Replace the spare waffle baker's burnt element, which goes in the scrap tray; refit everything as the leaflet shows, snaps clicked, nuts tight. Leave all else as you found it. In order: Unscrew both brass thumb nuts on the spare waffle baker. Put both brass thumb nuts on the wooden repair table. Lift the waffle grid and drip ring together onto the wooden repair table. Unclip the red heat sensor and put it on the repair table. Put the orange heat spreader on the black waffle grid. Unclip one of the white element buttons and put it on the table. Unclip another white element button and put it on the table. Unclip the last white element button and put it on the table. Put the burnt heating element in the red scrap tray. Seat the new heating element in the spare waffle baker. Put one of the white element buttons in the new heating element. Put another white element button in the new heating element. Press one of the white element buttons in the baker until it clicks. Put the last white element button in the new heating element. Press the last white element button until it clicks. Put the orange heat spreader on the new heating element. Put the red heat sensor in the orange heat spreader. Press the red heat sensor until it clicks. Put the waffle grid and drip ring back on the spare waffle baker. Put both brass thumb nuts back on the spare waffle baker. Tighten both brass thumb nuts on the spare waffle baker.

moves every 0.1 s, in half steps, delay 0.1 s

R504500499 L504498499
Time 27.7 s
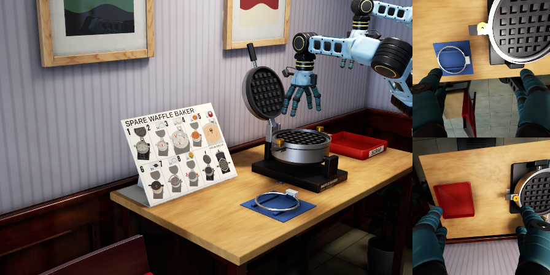C516 R648564733500600500423500436112t519434631i519566631m481566631r481434631e722528743 L581592651500600500577500564112t519566631i519434631m481434631r481566631e631541593

B500503501
B498509502
B496519504
B494529505
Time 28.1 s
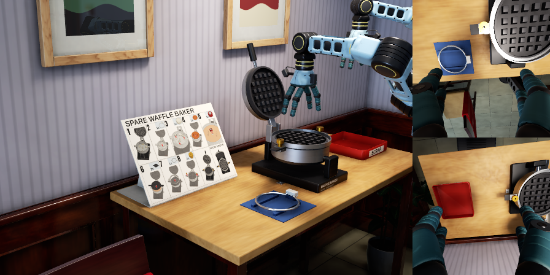C516 R646565731500600500423500436112t519434631i519566631m481566631r481434631e719528740 L580591648500600500576500564112t519566631i519434631m481434631r481566631e629541590

B493538507
R496498493 B492546509
B490552510
B489557511
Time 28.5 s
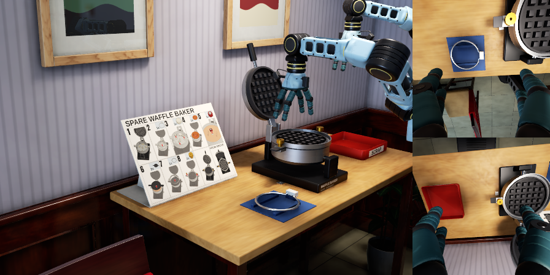C516 R632564714500600500425500434112t519434631i519566631m481566631r481434631e706528726 L568592630500600500575500566112t519566631i519434631m481434631r481566631e620541574

B488560512
B489561512
B489560512
B489558511
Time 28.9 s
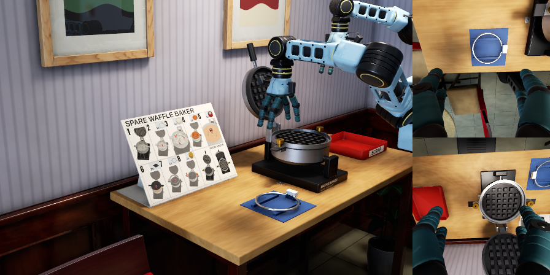C516 R614564691501600500427501431112t519434631i519566631m481566631r481434631e688528706 L553592605500600500573500569112t519566631i519434631m481434631r481566631e607541551

B489554511
B491549509
B492542508
B494534507
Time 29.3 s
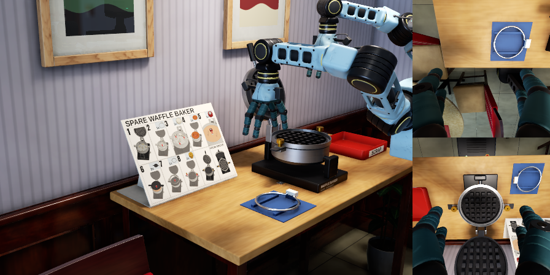C516 R601564672501600500429501429112t519434631i519566631m481566631r481434631e674528689 L542592584500600500571500571112t519566631i519434631m481434631r481566631e597541532

B495524505
B497514503
hold
hold
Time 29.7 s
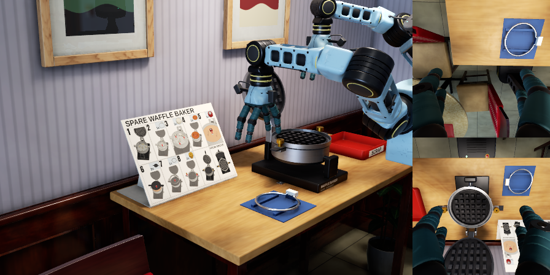C516 R596564665501600500430501429112t519434631i519566631m481566631r481434631e669528683 L538592577500600500570500571112t519566631i519434631m481434631r481566631e594541525

hold
hold
hold
hold
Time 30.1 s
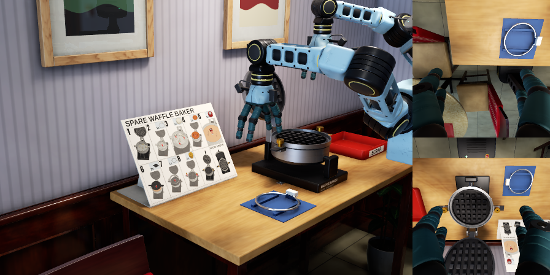C516 R596564666501600500430501429112t519434631i519566631m481566631r481434631e669528683 L538592577500600500570500571112t519566631i519434631m481434631r481566631e594541525

hold
hold
E499500
E486503
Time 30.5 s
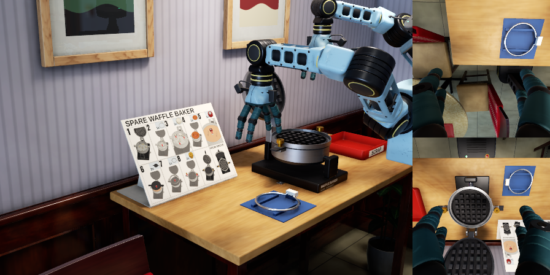C516 R597564666500600500430500429112t519434631i519566631m481566631r481434631e669528683 L538592577500600500570500571112t519566631i519434631m481434631r481566631e594541525

E458508
E423515
E395520
E382523
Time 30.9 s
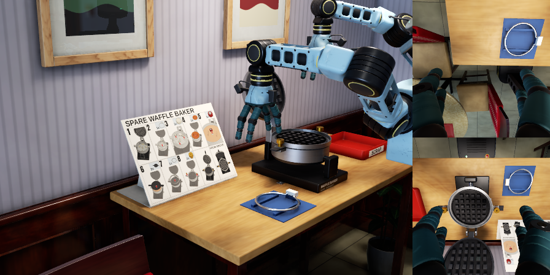C516 R596564666501600500430501429112t519434631i519566631m481566631r481434631e669528683 L538592577500600500570500571112t519566631i519434631m481434631r481566631e594541525

E391521
E419516
hold
hold
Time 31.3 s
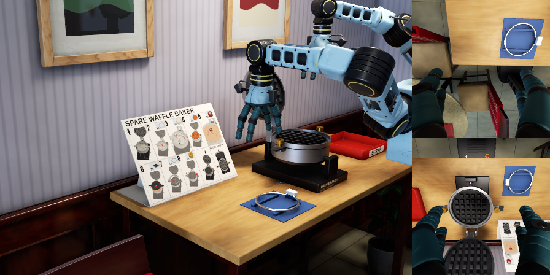C516 R596564666500600500430501429112t519434631i519566631m481566631r481434631e669528683 L538592577500600500570500571112t519566631i519434631m481434631r481566631e594541525

hold
hold
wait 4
L504500499504502499500
L504504499509504497500e494520489
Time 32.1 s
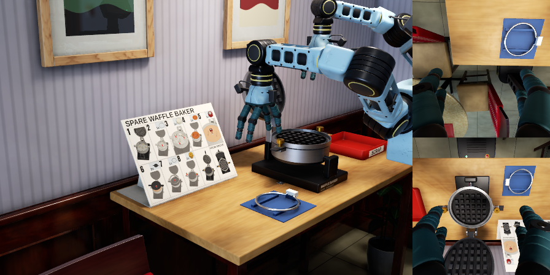C516 R596564666501600500430501429112t519434631i519566631m481566631r481434631e669528683 L538592577500600500570500571112t519566631i519434631m481434631r481566631e594542525

L504508499516508493500e490538479
L507514501521514490500e485556473
L510520510528520486500e479572470
L513524521535530485500e468590473
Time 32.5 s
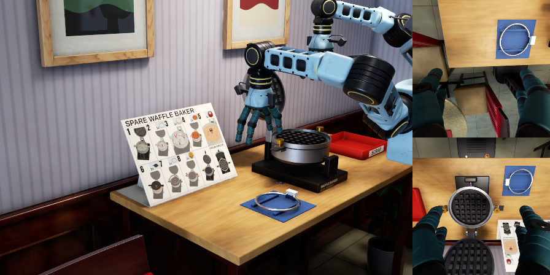C516 R596564666500600500430501429112t519434631i519566631m481566631r481434631e669528683 L539594578505599510574490566112t519566631i519434631m481434631r481566631e592548521

L515526538540538483500e458602480
L518524558544550485500e446608494
L523518581544562488500e431612515
L529506603542574492500e421602536
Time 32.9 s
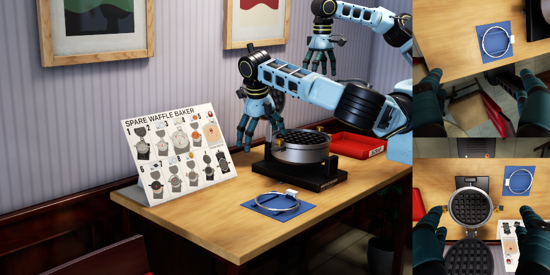C516 R596564666500600500430501429112t519434631i519566631m481566631r481434631e669528683 L541598585518594529585470543112t519566631i519434631m481434631r481566631e586564519

L536490622540582497500e409588559
L544472633535590505500e407566583
Re497500497 L554452638530596513500e407538600
L563436635524600521500e416506614
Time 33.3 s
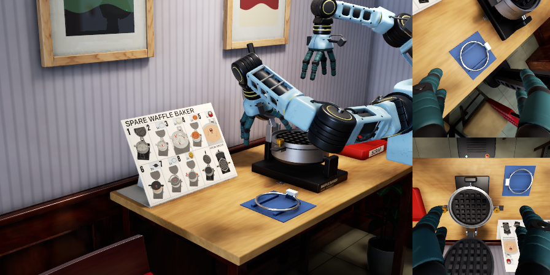C516 R596564666500600500430501429112t519434631i519566631m481566631r481434631e669528683 L547595604533588535594466495112t519566631i519434631m481434631r481566631e572576529

L568422626515600530500e426470621
L573414611507596538500e441440620
L571408592500588542500e461416611
L569410575493578547500e479402602
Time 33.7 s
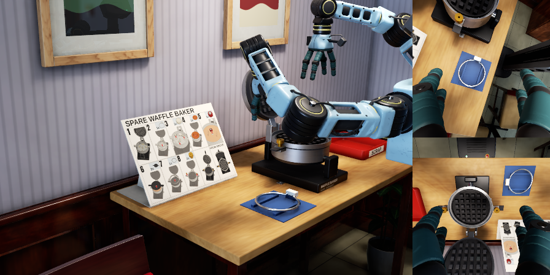C516 R596564666501600500430501429112t519434631i519566631m481566631r481434631e669528683 L557584622533592522582483446112t519566631i519434631m481434631r481566631e561570547

L563412556488568548500e497398588
L556420543487558547500e511396574
L548428529486546542500e521404558
L539440520486536537500e527416544
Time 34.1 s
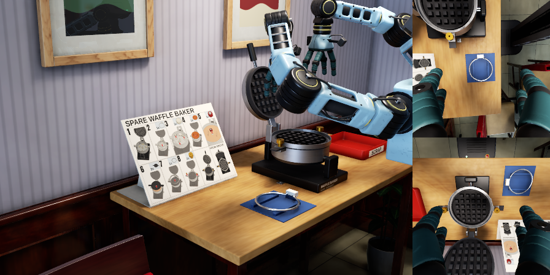C516 R596564666501600500430501429112t519434631i519566631m481566631r481434631e669528683 L565571630515599508562497422112t519566631i519434631m481434631r481566631e562555560

L531452512487526530500e527432533
L523464506491518523500e522450523
L514478503494510514500
hold
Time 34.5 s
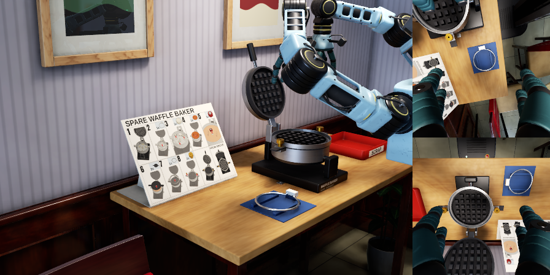C516 R596564666501600500430501429112t519434631i519566631m481566631r481434631e669528682 L568565631501600501552500415112t519566631i519434631m481434631r481566631e565546564

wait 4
L506498500
hold
R497500503501504504500
R489500508501512510500 L503498500
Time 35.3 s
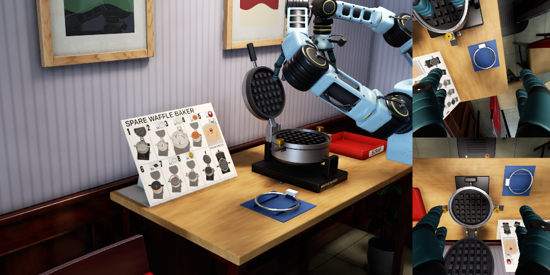C516 R596564666500600500430501429112t519434631i519566631m481566631r481434631e669528682 L569564631500600500552500415112t519566631i519434631m481434631r481566631e565545564

R476498518503524520500
R462496529501536533500e514500523
R447490541502546545500e521500530
R436484549498556558500e529502538
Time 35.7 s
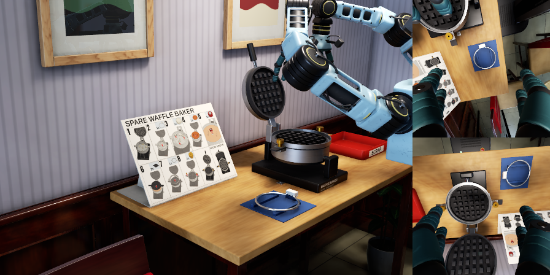C516 R592564669490599502422494438112t519434631i519566631m481566631r481434631e671528685 L569564631500600500552500415112t519566631i519434631m481434631r481566631e565545564

R425470557492564569500e535500541
R416454560485568582500e542502546
R412434562474568593500e549502550
R415412556462564604500e558506556
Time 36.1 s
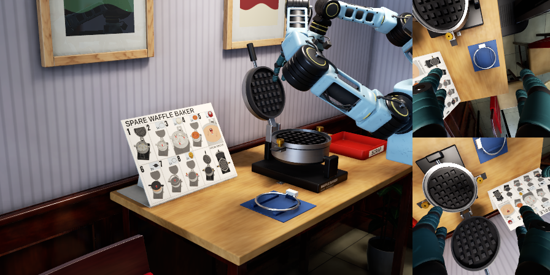C516 R579560677458590508413462467112t519434631i519566631m481566631r481434631e676528691 L569564632500600500552500415112t519566631i519434631m481434631r481566631e565545564

R423388547448554613500e563510561
R440372533438538620500e567518568
R462372518435516617500e567532574
R487392496444492608500e560548578
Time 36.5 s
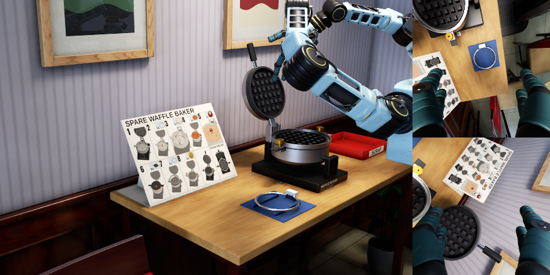C516 R565544685417555508445417505112t519434631i519566631m481566631r481434631e685530700 L569564631500600500552500415112t519566631i519434631m481434631r481566631e565545564

R513420468455468594500e552562578
R540440438470446583500e546570575
R570444406484426575500e545570568
R606442379499408568500e543568558
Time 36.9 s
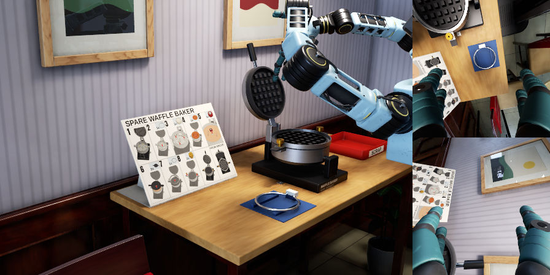C516 R565529680401508487489403523112t519434631i519566631m481566631r481434631e693539711 L569564632500600500552500415112t519566631i519434631m481434631r481566631e565545564

R641450364519392560500e542562548
R672484364539384546500e542554540
R689536384559386526500e541550533
R690598419578396502500e539548529
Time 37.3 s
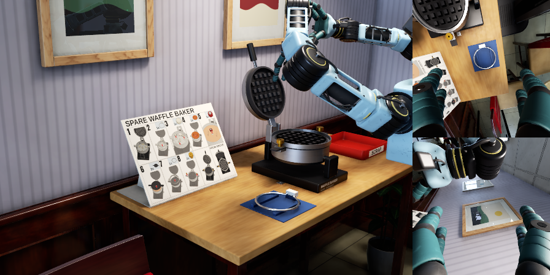C516 R586521660423483438510402514112t519434631i519566631m481566631r481434631e701547718 L569564632500600500552500415112t519566631i519434631m481434631r481566631e565545564

R680652466593412481500e538546524
R660690520605434461500e537542520
R639706573612458446500e535538516
R622702618614482436500e534534512
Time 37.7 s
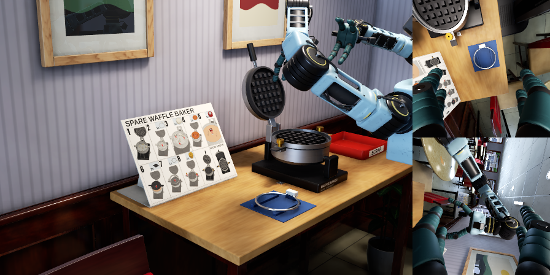C516 R614543653459523412505404473112t519434631i519566631m481566631r481434631e708555722 L569564632500600500552500415112t519566631i519434631m481434631r481566631e565545564

R606684654612504432500e531530509
R598654676608520433500e527526507
R592622685599534436500e524520504
R589590679591544441500e523518503
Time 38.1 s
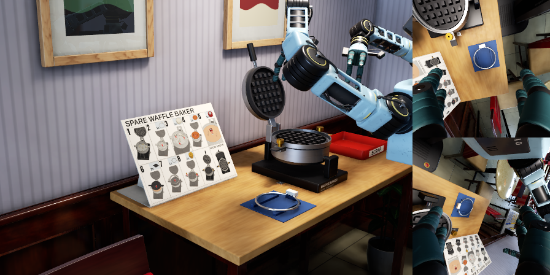C516 R630573676476577440477436427112t519434631i519566631m481566631r481434631e714560723 L569564632500600500552500415112t519566631i519434631m481434631r481566631e565545564

R586562665581548448500e520518503
R580540643571548455500e516514502
R571522618560544464500e513510502
R559510591545536472500e508506500
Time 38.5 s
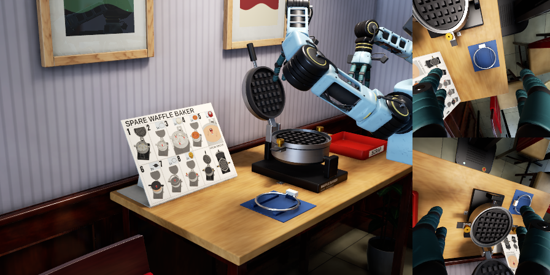C516 R643583702490598480446478418112t519434631i519566631m481566631r481434631e717562723 L569564632500600500552500415112t519566631i519434631m481434631r481566631e565545564

R543504564534528480500e506504500
R529500538e503504500
R515500519513510493500
hold
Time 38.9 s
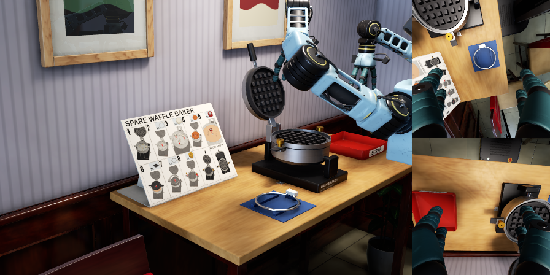C516 R650584712499600498434498425112t519434631i519566631m481566631r481434631e719563723 L569564632500600500552500415112t519566631i519434631m481434631r481566631e565545564

hold
hold
R501498499
hold
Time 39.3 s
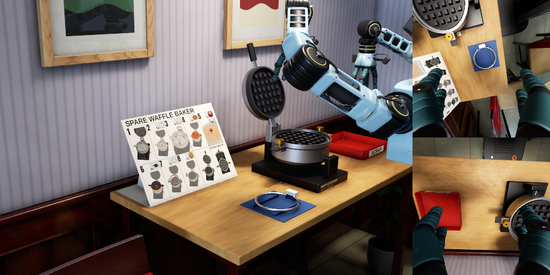C516 R650584713500600500433500426112t519434631i519566631m481566631r481434631e718563723 L569564632500600500552500415112t519566631i519434631m481434631r481566631e565545564

R493504499500502500500t500511500i500489500m500489500r500511500 L503508506500504500500t500489500i500511500m500511500r500489500
R473518496500506500500t500512500i500488500m500488500r500512500e487486498 L504528521500510500500t500488500i500512500m500512500r500488500e503492509
R449538494500512500500t500511500i500489500m500489500r500511500e473474498 L507554544500520500500t500489500i500512500m500512500r500488500e500496520
R422556492500518500500t500511499i500490499m500490499r500510499e456464495 L507582567500528500500t500489499i500511499m500511499r500489499e494502537
R402570492500524500500t500511500i500489500m500489500r500511500e435470497 L508600582500534500500t500489500i500511500m500511500r500489500
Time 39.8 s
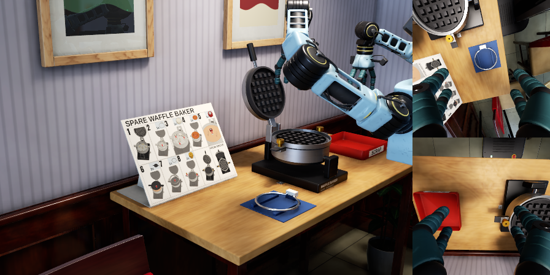C516 R646588712501600500430500428092t519446631i519555631m481555631r481445631e715560723 L569569636500600500547500412092t519554631i519446631m481446631r481554631e565545567

R391578492501528501500t500511500i500489500m500489500r500511500 L509612592501538501500t500489500i500511500m500511500r500489500
R387582491501530501500t500512500i500488500m500488500r500512500 L511618593503540500500t500488500i500512500m500512500r500488500
R388582489500528503500t500512500i500489500m500489500r500511500 L512618595503542500500t500488500i500512500m500512500r500488500
R397576489501526504500t500512500i500489500m500489500r500511500 L512618595503542500500t500488500i500512500m500512500r500488500
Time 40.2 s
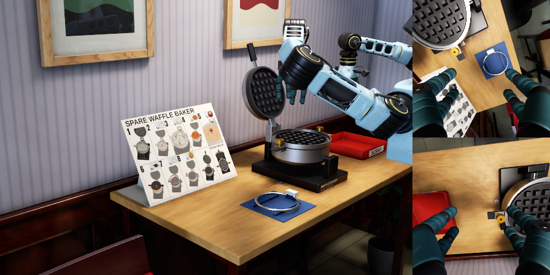C516 R629599712502600500421501439066t519460631i519542631m481542631r481458631e701558723 L570586649500600499529499404065t519540631i519458631m481458631r481542631e563548577

R415564491501522504500t500507500i500488500m500488500r500512500 L512616595503542500500t500493500i500512500m500512500r500488500
R439546492501516504500t500505500i500494500m500494500r500506500 L512608586503538500500t500495500i500505500m500505500r500495500
R465526495t500504500i500495500m500495500r500505500 L511592574503532500500t500496500i500505500m500505500r500495500
R484512496i500496499m500496499r500504499 L509566552503524500500t500494499i500508499m500508499r500492499
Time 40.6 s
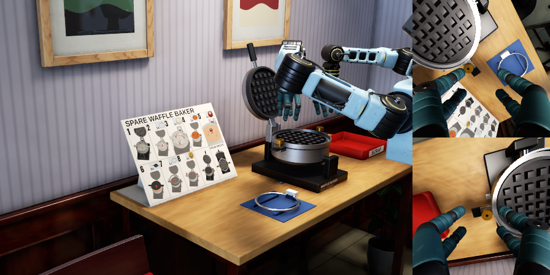C516 R616609711501600500414501448046t519470631i519532631m481532631r481468631e691560722 L571603664500600499508499400045t519530631i519469631m481469631r481531631e562554590

Rt500509498i500486497m500486497r500514497 L508540531t500498500i500503500m500503500r500497500
Rt500503499i500496499m500496499r500504499
Rt500499500i500500501m500500501r500500501 L501506504
R500500497500500500500i500505501m500505501r500495501
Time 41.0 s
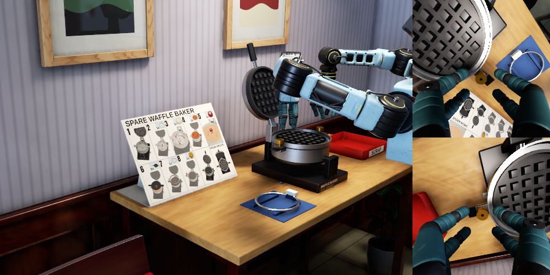C516 R615610710500600500414500449032t519476630i519524630m481524630r481476630e691561722 L572610669500600499500499400038t519527631i519473631m481473631r481527631e563557593

hold
hold
R501498499
L503498497
